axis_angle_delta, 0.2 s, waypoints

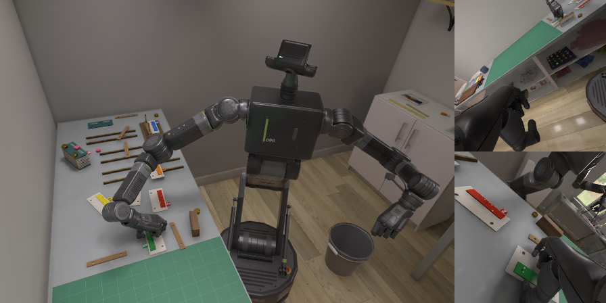R 370 -459 823, -1 3 -100, -51 86 3, 34, tips 15 12 111, 15 80 113, 6 43 71, -9 40 63, -21 39 56. L 328 380 966, 0 0 -100, -64 76 0, 13, tips 17 -27 106, 17 -67 108, 6 -43 74, -10 -40 66, -21 -39 60. Base. Camera 1068 -136 1811, -79 -6 -61, -12 99 6

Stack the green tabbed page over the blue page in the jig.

right position: 0.0 0.0 1.1; rotation: 0.45 0.88 0.12 0.3; gripper: 1.8; thumb: 0.0 0.5 0.0; index: 0.1 -0.4 -0.1; middle: 0.0 0.0 -0.2; ring: -0.1 0.0 -0.2; little: 0.0 0.0 -0.2
left position: 0.1 -0.1 0.0; gripper: 1.3; thumb: 0.0 0.1 0.1; index: 0.0 0.0 0.0; middle: 0.0 0.0 0.0; ring: 0.0 0.0 0.0; little: 0.0 0.0 -0.1
